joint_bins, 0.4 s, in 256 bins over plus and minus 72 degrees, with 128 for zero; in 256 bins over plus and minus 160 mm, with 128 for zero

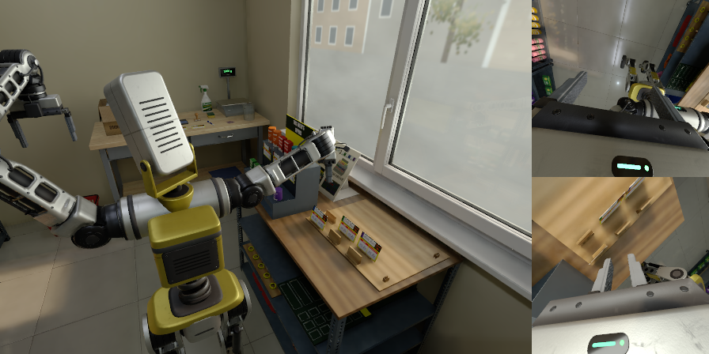R joints 2 112 -30 62 -66 99 78, 197 -669 261, -38 10 -92, -82 42 39, 27. L joints 8 146 26 85 -29 116 -159, 271 298 584, 0 0 -100, 0 -100 0, 110. Torso joints 466. Base. Camera -690 50 874, 80 -37 -48, -42 -91 0

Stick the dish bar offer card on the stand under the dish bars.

152 121 72 108 155 109 149 63 128 128 128 128 128 128 128 255 128 128 128 128
